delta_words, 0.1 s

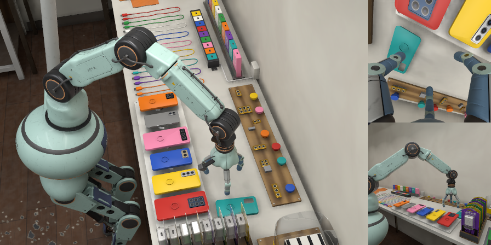R 56 1381 1085, -1 100 0, -10 0 100, 109, tips 0 -62 147, 54 31 147, -54 31 147. Base. Camera 1458, -4 72 70, 100 6 0

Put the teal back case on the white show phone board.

R right 24 down 11 near 42 tipnear 1 tipright 1 close 17t500507500i495497500m505497500 B500500500
